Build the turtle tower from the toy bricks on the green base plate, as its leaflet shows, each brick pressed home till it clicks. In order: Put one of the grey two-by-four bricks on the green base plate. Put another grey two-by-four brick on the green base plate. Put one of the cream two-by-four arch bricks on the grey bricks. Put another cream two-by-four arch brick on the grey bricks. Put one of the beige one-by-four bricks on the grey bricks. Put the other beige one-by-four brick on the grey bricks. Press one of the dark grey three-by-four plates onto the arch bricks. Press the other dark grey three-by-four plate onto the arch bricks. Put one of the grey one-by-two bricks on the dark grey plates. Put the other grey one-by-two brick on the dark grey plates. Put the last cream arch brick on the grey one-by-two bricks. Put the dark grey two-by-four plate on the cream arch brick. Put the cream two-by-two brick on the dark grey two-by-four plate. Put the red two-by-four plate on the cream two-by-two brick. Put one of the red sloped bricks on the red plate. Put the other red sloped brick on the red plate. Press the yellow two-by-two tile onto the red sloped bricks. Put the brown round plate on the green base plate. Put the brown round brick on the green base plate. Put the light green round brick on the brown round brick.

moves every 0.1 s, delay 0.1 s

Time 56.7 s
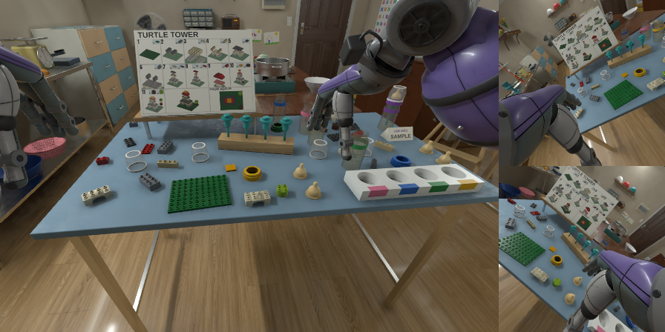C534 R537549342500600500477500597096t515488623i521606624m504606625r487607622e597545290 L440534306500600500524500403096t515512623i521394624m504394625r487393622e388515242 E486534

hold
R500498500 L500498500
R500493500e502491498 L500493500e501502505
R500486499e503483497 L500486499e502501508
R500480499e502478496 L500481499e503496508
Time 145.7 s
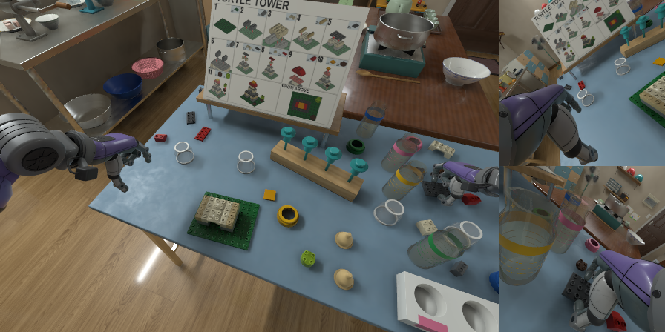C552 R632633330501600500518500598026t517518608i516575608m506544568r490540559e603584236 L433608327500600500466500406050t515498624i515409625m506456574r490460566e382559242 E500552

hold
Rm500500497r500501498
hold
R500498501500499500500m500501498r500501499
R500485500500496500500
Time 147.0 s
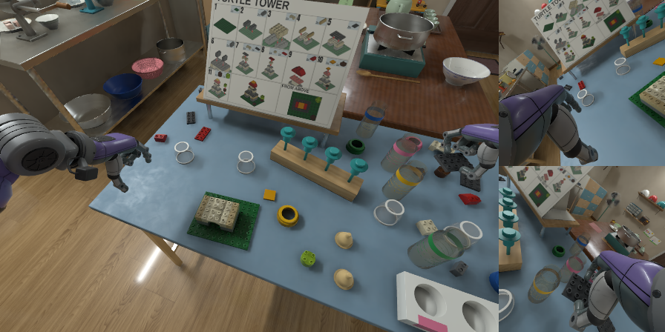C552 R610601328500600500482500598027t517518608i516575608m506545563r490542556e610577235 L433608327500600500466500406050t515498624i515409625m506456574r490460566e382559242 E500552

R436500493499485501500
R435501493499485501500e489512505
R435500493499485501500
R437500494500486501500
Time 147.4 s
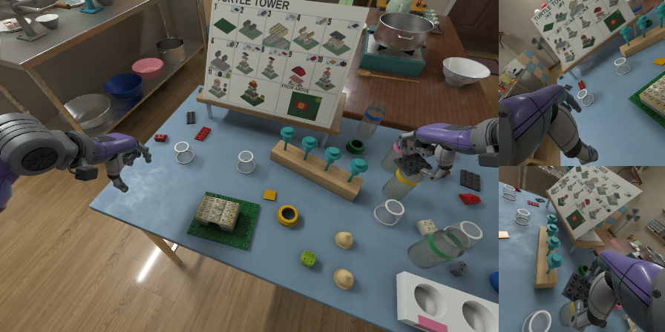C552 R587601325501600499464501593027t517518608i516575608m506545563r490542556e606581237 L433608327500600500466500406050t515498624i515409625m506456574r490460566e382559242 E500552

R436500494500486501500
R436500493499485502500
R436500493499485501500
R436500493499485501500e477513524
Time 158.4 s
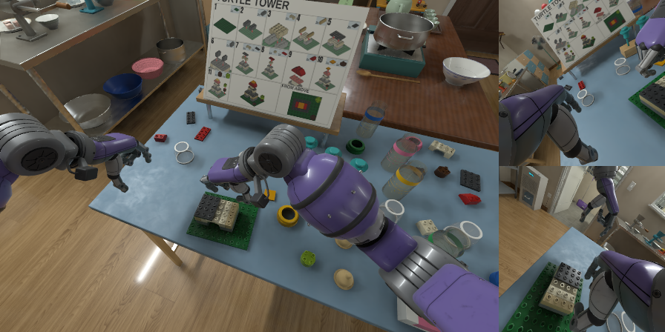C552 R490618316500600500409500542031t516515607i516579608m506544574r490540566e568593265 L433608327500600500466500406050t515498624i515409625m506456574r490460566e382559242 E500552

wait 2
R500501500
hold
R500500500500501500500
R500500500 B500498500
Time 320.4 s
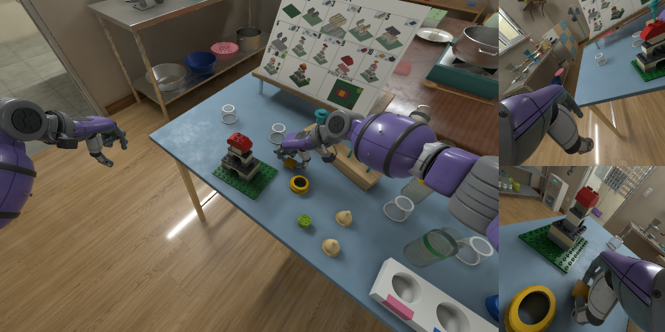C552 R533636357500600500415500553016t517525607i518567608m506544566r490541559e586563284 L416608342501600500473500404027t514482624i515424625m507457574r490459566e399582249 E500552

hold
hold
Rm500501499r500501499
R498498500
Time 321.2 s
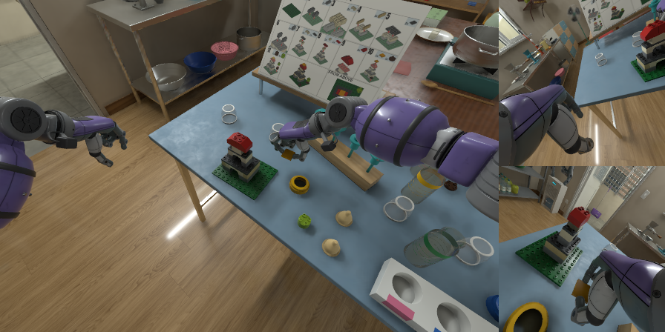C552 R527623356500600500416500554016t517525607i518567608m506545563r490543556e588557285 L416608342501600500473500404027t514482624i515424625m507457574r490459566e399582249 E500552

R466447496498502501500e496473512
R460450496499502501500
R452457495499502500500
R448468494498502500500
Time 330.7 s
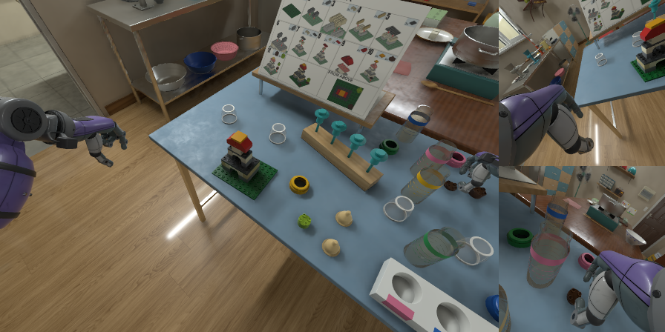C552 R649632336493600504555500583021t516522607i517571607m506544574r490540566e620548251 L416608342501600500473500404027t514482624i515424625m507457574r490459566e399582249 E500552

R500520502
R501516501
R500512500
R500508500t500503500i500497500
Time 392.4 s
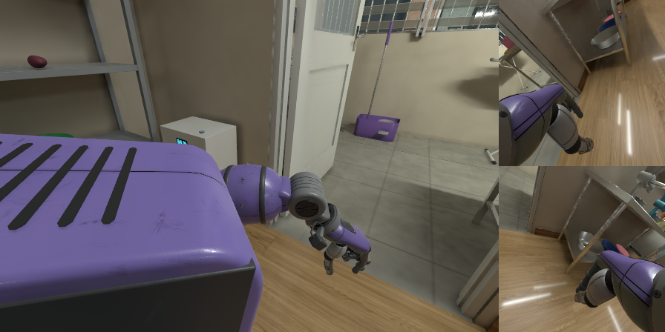C526 R589588187501600500599499513000t514539625i518550625m507544573r490540565e539584127 L564613326500600499400500505027t514482624i515424625m507457574r490459566e466566342 E578526

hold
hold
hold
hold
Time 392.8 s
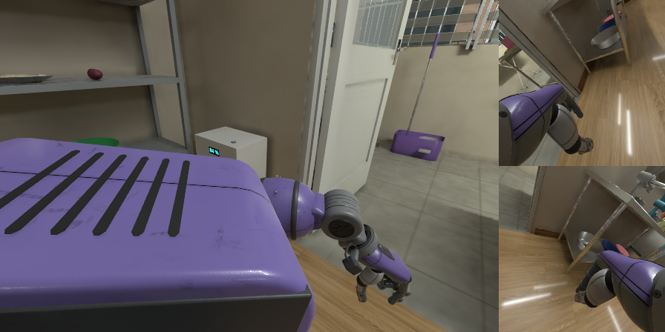C525 R587588184501600500600499509000t514539625i518550625m507544573r490540565e535584126 L567613324500600499400500509027t514482624i515424625m507457574r490459566e470566343 E580525

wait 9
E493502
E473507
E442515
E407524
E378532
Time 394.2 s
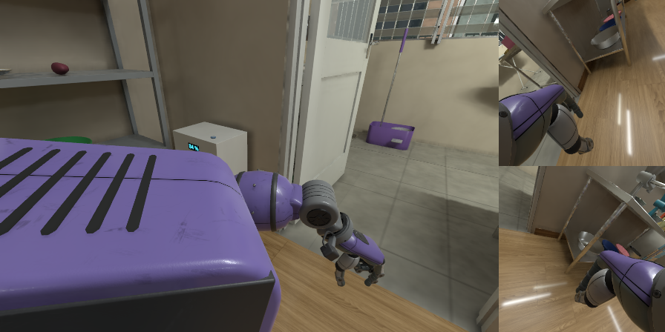C529 R595587207501600500594499533000t514539625i518550625m507544573r490540565e559582138 L541611337500600499401500484027t514482624i515424625m507457574r490459566e442565333 E566529

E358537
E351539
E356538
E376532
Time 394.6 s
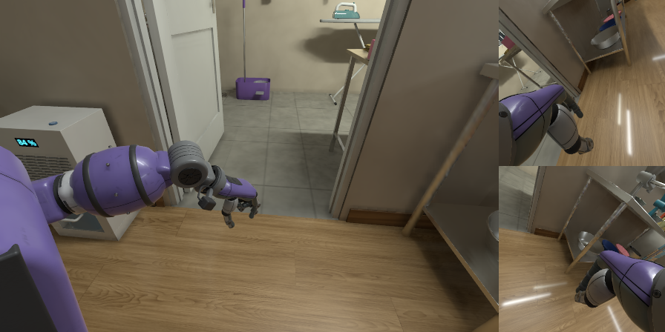C538 R589583265500600501558499582000t514539625i518550625m507544573r490540565e599578188 L470608341500600500428500430027t514482624i515424625m507457574r490459566e392561281 E530538

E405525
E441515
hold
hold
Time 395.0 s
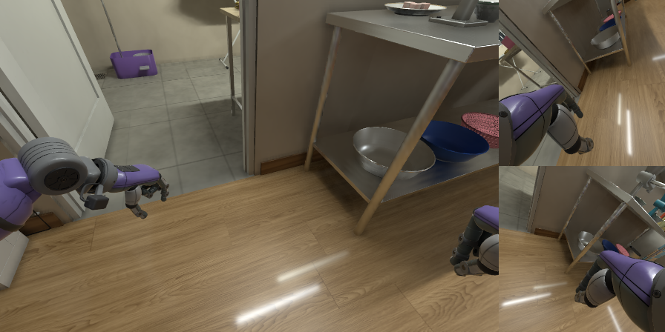C542 R576582287500600501535499594000t514539625i518550625m507544573r490540565e605577215 L441606330501600500448500414027t514482624i515424625m507457574r490459566e381560252 E516542

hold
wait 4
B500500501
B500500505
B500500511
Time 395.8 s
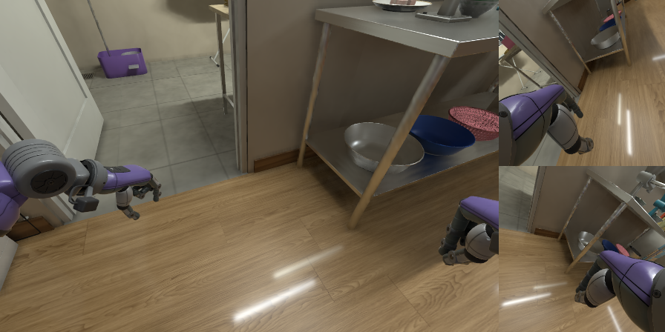C542 R575581288500600501534499594000t514539625i518550625m507544573r490540565e605577217 L440606330501600500449500414027t514482624i515424625m507457574r490459566e381559250 E515542

B500500518
B500500525
B500500531
B500500538
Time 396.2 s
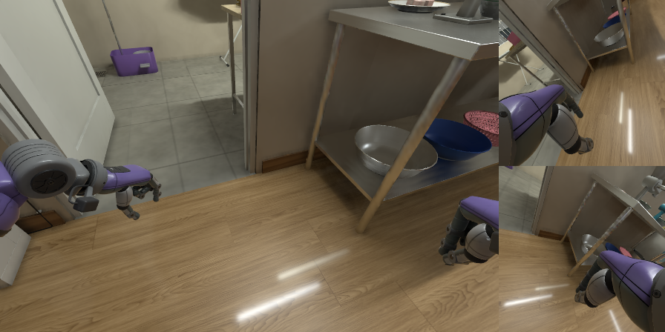C542 R575582288500600501534499594000t514539625i518550625m507544573r490540565e605577218 L440606330501600500449500414027t514482624i515424625m507457574r490459566e380559249 E515542

B500500543
B500500548
B500500554
B500500559
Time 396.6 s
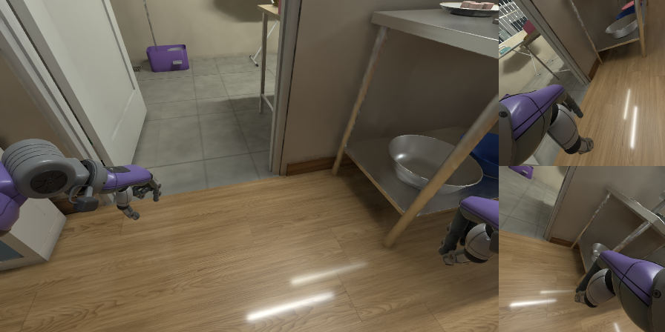C542 R575581288500600501534499594000t514539625i518550625m507544573r490540565e605577219 L440606330501600500449500414027t514482624i515424625m507457574r490459566e380559248 E515542

B500500565
B500500569
B500500573
B500500576
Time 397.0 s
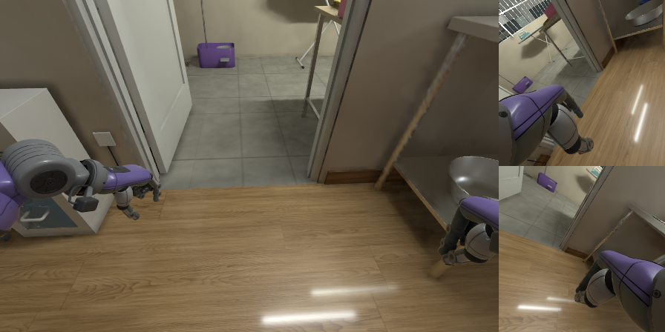C542 R575581288500600501534499594000t514539625i518550625m507544573r490540565e604577220 L440606330501600500449500414027t514482624i515424625m507457574r490459566e379559247 E515542

B500500580
B500500582
B500500583
B500500586
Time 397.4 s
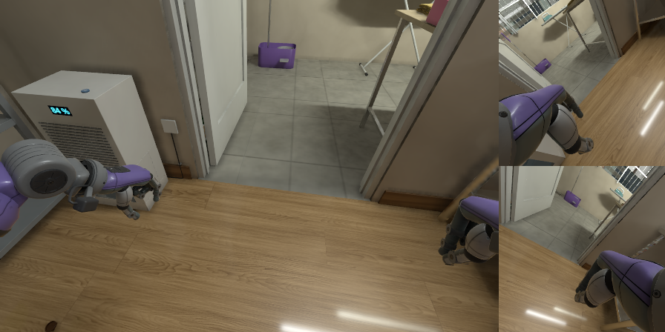C542 R575582288500600501534499594000t514539625i518550625m507544573r490540565e605577217 L440606330501600500449500414027t514482624i515424625m507457574r490459566e381560250 E515542

B500500586
B500500586
B500500589
B500500587
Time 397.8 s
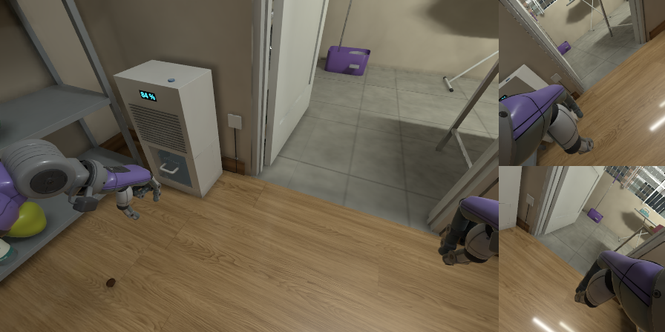C542 R575581288500600501534499594000t514539625i518550625m507544573r490540565e604577220 L440606330501600500449500414027t514482624i515424625m507457574r490459566e379560247 E515542

B500500588
B500500587
B500500585
B500500581
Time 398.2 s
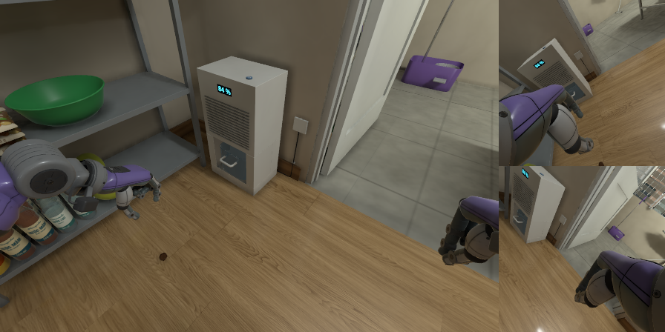C542 R575581288500600501534499594000t514539625i518550625m507544573r490540565e604577220 L440606330501600500449500414027t514482624i515424625m507457574r490459566e379559247 E515542

B500500578
B500500576
B500500574
B500500569
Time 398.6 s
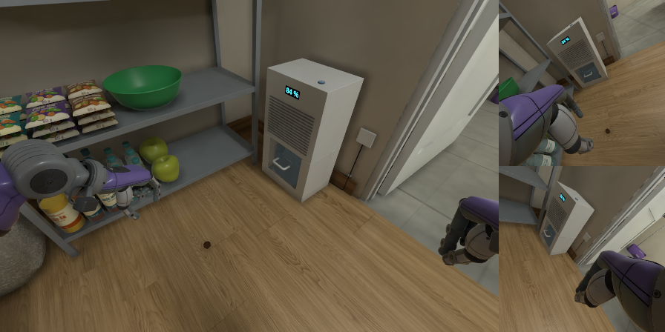C542 R575581288500600501534499594000t514539625i518550625m507544573r490540565e604577220 L440606330501600500449500414027t514482624i515424625m507457574r490459566e379560248 E515542

B500500565
B500500560
B500500554
B500500550
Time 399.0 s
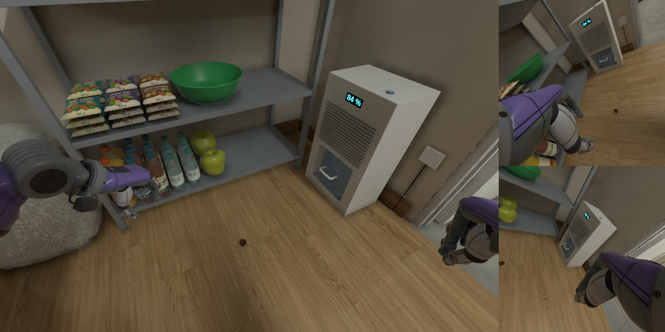C542 R575581288500600501534499594000t514539625i518550625m507544573r490540565e605577219 L440606330501600500449500414027t514482624i515424625m507457574r490459566e380560248 E515542

B500500544
B500500539
B500500532
B500500526
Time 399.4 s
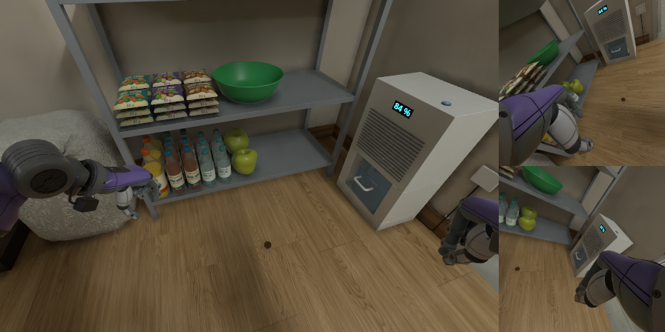C542 R575581288500600501534499594000t514539625i518550625m507544573r490540565e605577218 L440606330501600500449500414027t514482624i515424625m507457574r490459566e381560249 E515542

B500500519
B500500513
hold
hold
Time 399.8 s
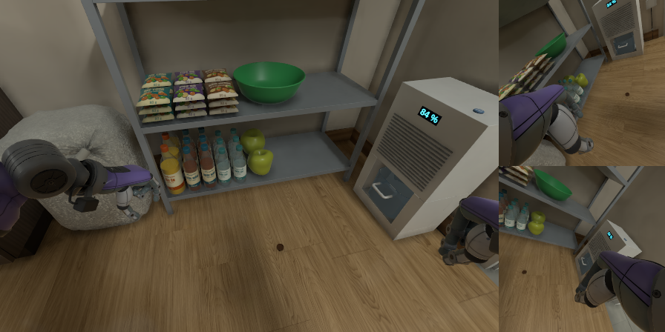C542 R575581288500600501534499594000t514539625i518550625m507544573r490540565e605577217 L440606330501600500449500414027t514482624i515424625m507457574r490459566e381559250 E515542

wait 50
Ri500501500
hold
R500502500 L500502500
R500509501i500502500e498511501 L500509500e498503502
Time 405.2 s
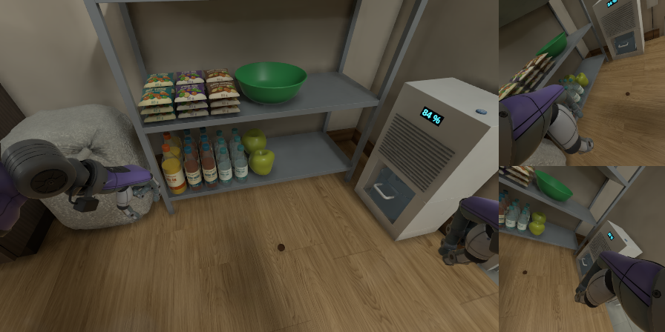C542 R575582288500600501534499594000t514539625i518550625m507544573r490540565e605577216 L440606330501600500449500414027t514482624i515424625m507457574r490459566e381560250 E515542

R500517501e497520502 L500517500e497506503
R500522500e497524500 L500522501e498510503
R500521500e497522498 L500521501e499510502
R500518499e497519498 L500519499e499509501
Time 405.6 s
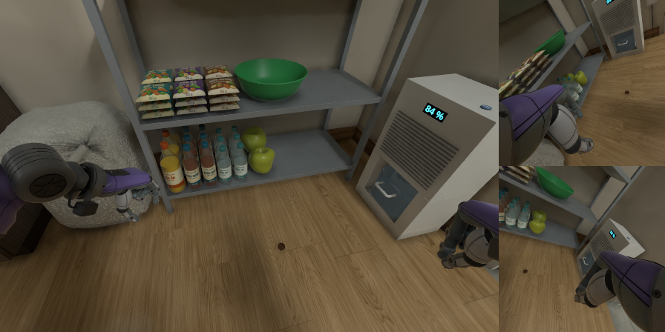C542 R575583287500600501534499594000t514539625i518550625m507544573r490540565e604580215 L440608329500600500449500414027t514482624i515424625m507457574r490459566e380558250 E515542

R500513499e497514498 L500513499e500504500
Le500500502
hold
hold
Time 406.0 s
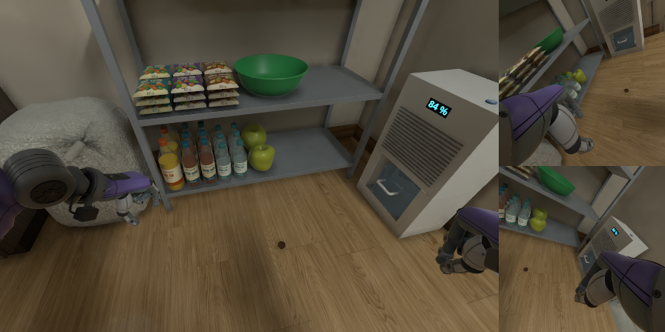C542 R575585286500600501534499594000t514539625i518550625m507544573r490540565e603581214 L440609328500600500449500414027t514482624i515424625m507457574r490459566e380555250 E515542

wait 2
Rt500501499i500505501m500500501
Rt500490502i499519504m499501511
Rt499472502i501539503m498512534
Rt501460501i504548499m499543548
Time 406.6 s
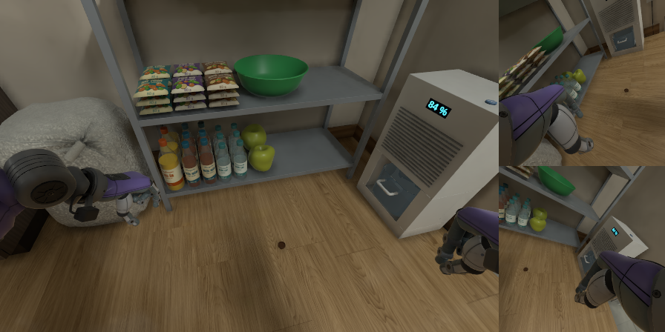C542 R575585286500600501534499594002t514535625i517558627m506543580r490540565e603581214 L440609328500600500449500414027t514482624i515424625m507457574r490459566e380556250 E515542

Rt501461497i506541495m500557539r500500501
Rt502473496i505523495
Rt500484496m501525503
Rm501511500
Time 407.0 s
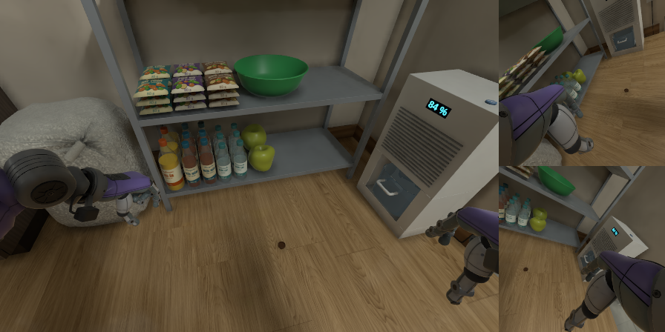C542 R575585286500600501534499594094t515492624i523602625m505598626r490540566e603581214 L440609328500600500449500414027t514482624i515424625m507457574r490459566e380556250 E515542

Rt500497499
hold
R501504499t500509502i500496501m500496500
R504513494500499500500t500515502i500491501m500490500e506497479
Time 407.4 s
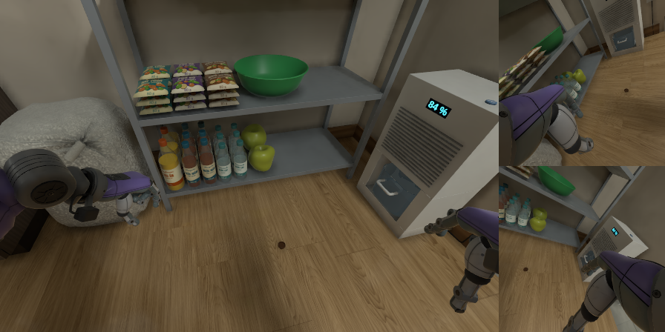C542 R575585286500600501534499594096t515487623i523604625m506606626r490540566e603581213 L440609328501600500449500414027t514482624i515424625m507457574r490459566e380556250 E515542

R508525488500497500500t500517501i501490500m500489500e507496461
R512539482500496500500t500512500m500489500
R515550477500495500500t500510500m500489500
R517554474500495500500t500507500i500495499m500488500
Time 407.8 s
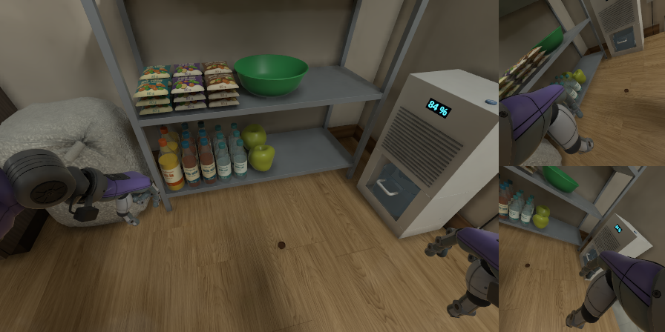C542 R579597281500600501530499595072t515505624i524592626m506593626r490540566e604579192 L440609328501600500449500414027t514482624i515424625m507457574r490459566e379556249 E515542

R518556473500495500500t500507500i500489500m500488500
R518557473500494500500i500488500m500495500
R518558473500494500500t500504500i500495500m500495500
R519557473500495500500t500503500i500496500
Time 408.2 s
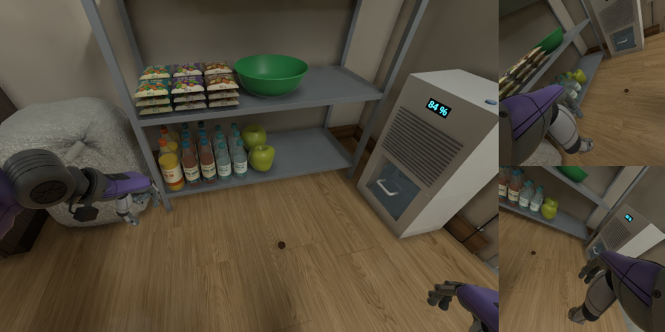C542 R587624268500600500521500598053t515513624i524581626m506581626r490540566e599575170 L440609328501600500449500414027t514482624i515424625m507457574r490459566e379556250 E515542

R518557473500495500500t500503500i500499500m500496499r500500499
R517557473500494500500t500499500m500499500r500500499
R514556473500494500500t500502500i500498500m500498500
R507557472500495500500t500501500m500501500r500500501
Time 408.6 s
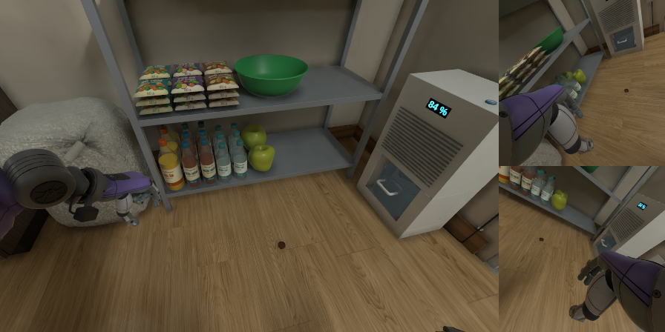C542 R594645258500600500513500599049t515515624i524580626m506578625r490540566e596572163 L440609328501600500449500414027t514482624i515424625m507457574r490459566e380556250 E515542

R496555473501495499500t500501500i500499500r500500501
R482554472500495499500m500501500
R469548474500495500500
R459542476500494500500
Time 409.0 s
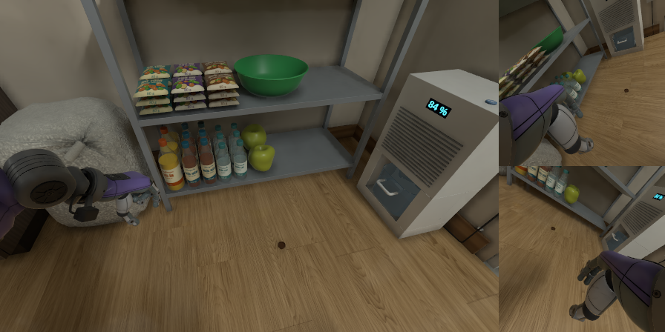C542 R590668246500600500506500600048t515516624i524578626m506579625r490540566e588579161 L440609328501600500449500414027t514482624i515424625m507457574r490459566e379556250 E515542

R454537478500494500500
R451537478500495500500
R451537479500495500500
R455536480500495500500
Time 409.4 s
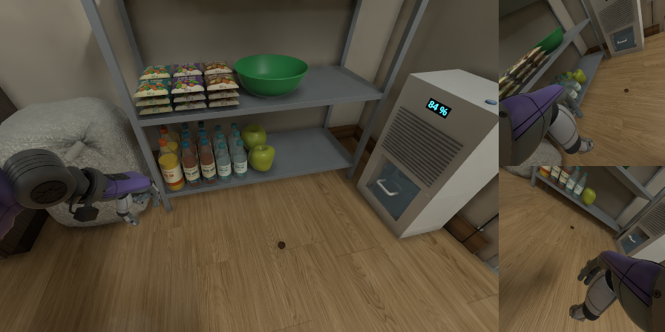C542 R570685237500600500498500600048t515516624i524579626m506579625r490540566e573587158 L440609328501600500449500414027t514482624i515424625m507457574r490459566e379556250 E515542

R464532485500495500500
R477528490
R491520496
R498510499
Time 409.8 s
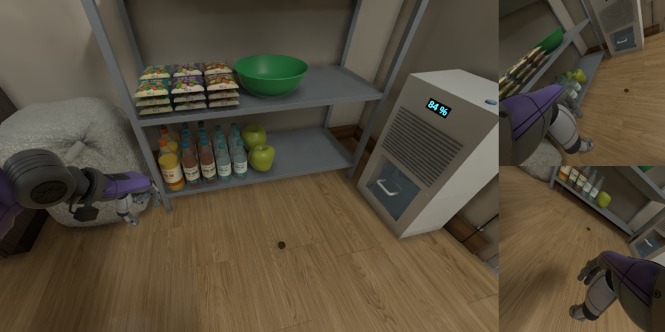C542 R557698231500600501492499600048t515516624i524579626m506578625r490540566e565593161 L440609328501600500449500414027t514482624i515424625m507457574r490459566e380556250 E515542

hold
R500500500
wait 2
B503497504
B508494511
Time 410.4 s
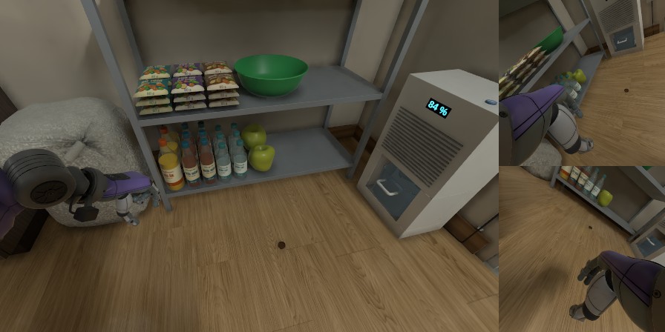C542 R557699231500600500492500600048t515516624i524579626m506578625r490540566e565593162 L440609328501600500449500414027t514482624i515424625m507457574r490459566e380556249 E515542

R500500500 B513489520
B517485527
B521482533
B526479539
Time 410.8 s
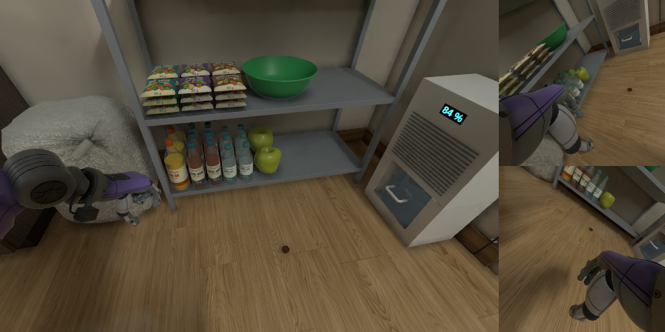C542 R557699231500600500492500600048t515516624i524579626m506578625r490540566e565593162 L440609328501600500449500414027t514482624i515424625m507457574r490459566e380556250 E515542

B531476545
B535472551
B538470556
R500500500500499500500 B541468560
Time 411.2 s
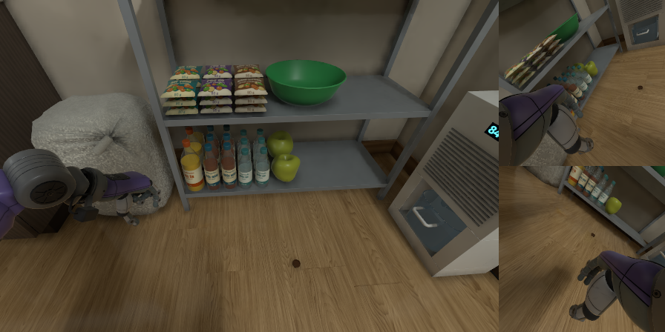C542 R557699231500600500492500600048t515516624i524579626m506578625r490540566e567593165 L440609328501600500449500414027t514482624i515424625m507457574r490459566e380556249 E515542

B543466564
B545465566
B546465568
B547465569
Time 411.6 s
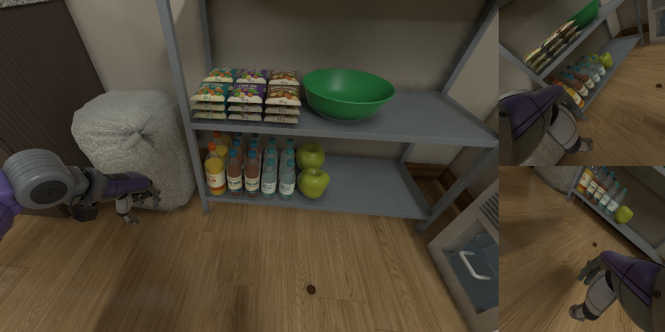C542 R557699231500600500491500600048t515516624i524579626m506578625r490540566e568593165 L440609328501600500449500414027t514482624i515424625m507457574r490459566e380556249 E515542

B548463571
B548463570
B547464569
B545465567
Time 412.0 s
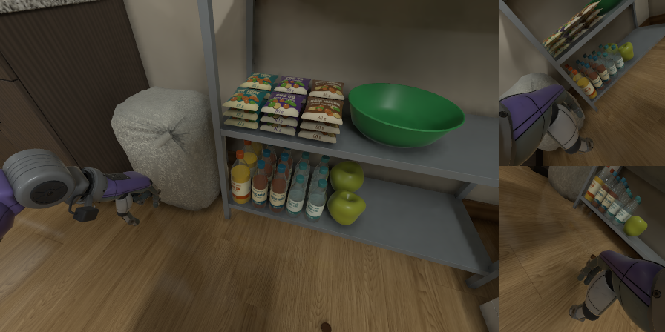C542 R557699231500600500491500600048t515516624i524579626m506578625r490540566e565593162 L440609328501600500449500414027t514482624i515424625m507457574r490459566e379556249 E515542

B543466564
B541468561
B538470556
B535472552
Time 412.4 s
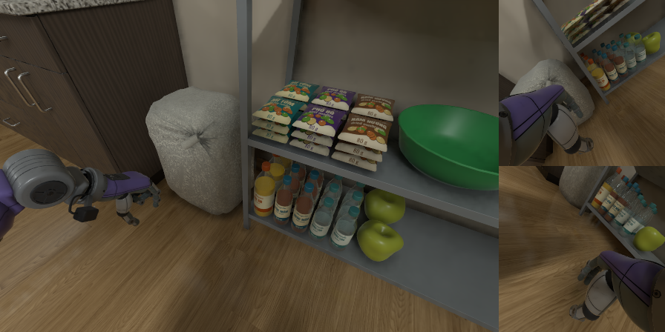C542 R557699231500600500491500600048t515516624i524579626m506578625r490540566e565593162 L440609328501600500449500414027t514482624i515424625m507457574r490459566e380556249 E515542

B531475546
B527479541
B523482534
B518485527
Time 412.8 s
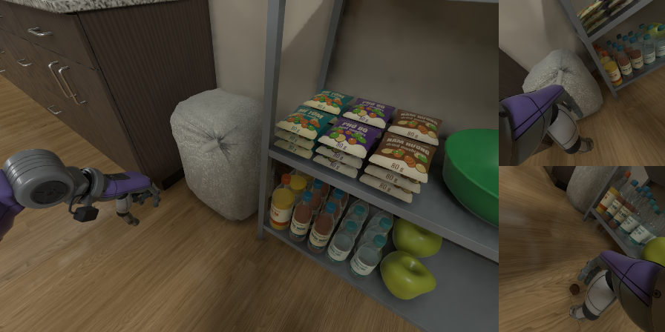C542 R557699231500600500491500600048t515516624i524579626m506578625r490540566e565593162 L440609328501600500449500414027t514482624i515424625m507457574r490459566e379556249 E515542

B513488520
B508493513
hold
hold
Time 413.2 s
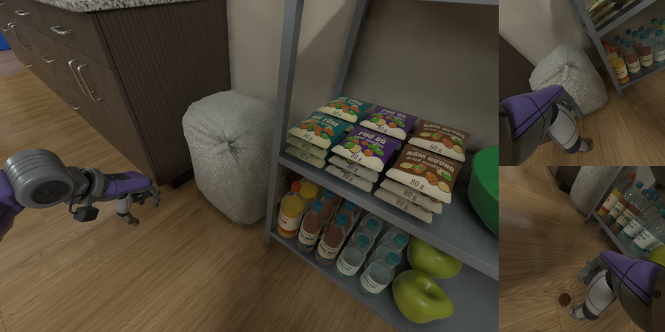C542 R557699231500600500491500600048t515516624i524579626m506578625r490540566e565593162 L440609328501600500449500414027t514482624i515424625m507457574r490459566e379556250 E515542

hold
hold
hold
R500511502t500501500i500499500m500499500
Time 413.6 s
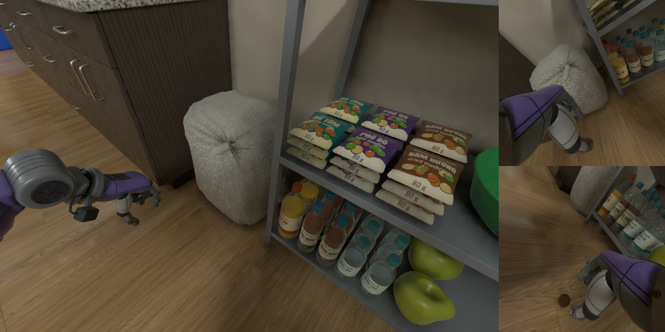C542 R557699231500600500491500600048t515516624i524579626m506578625r490540566e565593162 L440609328501600500449500414027t514482624i515424625m507457574r490459566e380556250 E515542

R499523504t500506499i499496499m500497499r500500499
R499534505501500500500t500502500i500497500m500498500
R499541505t500505500i500497500m500497500
R500535504t501509499i500495500m500495499r500500497
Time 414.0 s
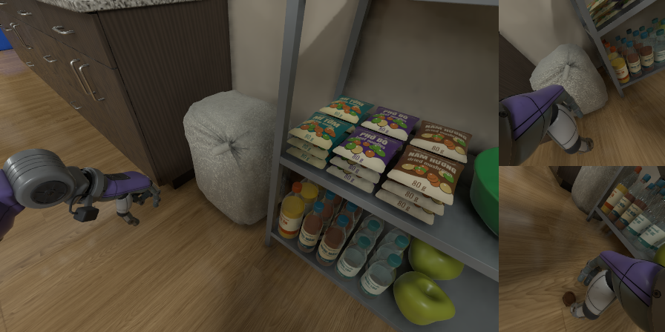C542 R557714233500600502491498600041t515520624i524575625m506575625r490540565e563600173 L440609328501600500449500414027t514482624i515424625m507457574r490459566e379556250 E515542

R500526503t500499500i500499500m500499500r500500501
R500516500500500500500i500501500r500500501
R501509500
R500505500
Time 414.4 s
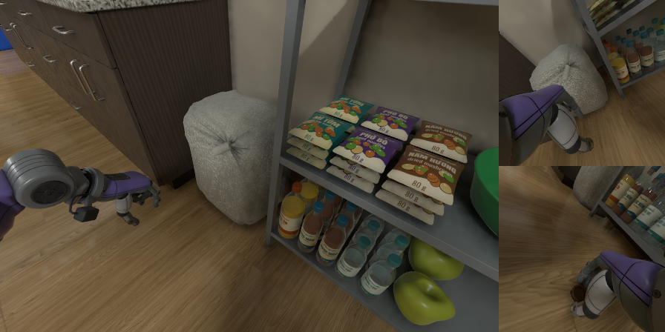C542 R557720234500600502491498600041t515519624i524575625m506575625r490540566e562604183 L440609328501600500449500414027t514482624i515424625m507457574r490459566e379556250 E515542

hold
hold
hold
Rt500505500i500495500m500495500
hold
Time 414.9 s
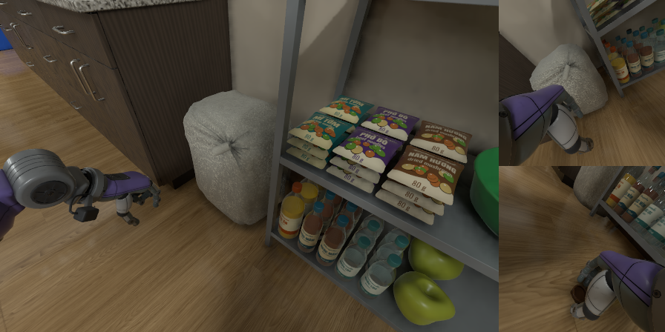C542 R557720234500600501491499600041t515518624i524574625m506574625r490540566e562604183 L440609328501600500449500414027t514482624i515424625m507457574r490459566e380556250 E515542

Ri500495500m500495500
Ri500495500m500495500
Rt500504500i500495500m500495500
Rt500505500i500495500m500495500
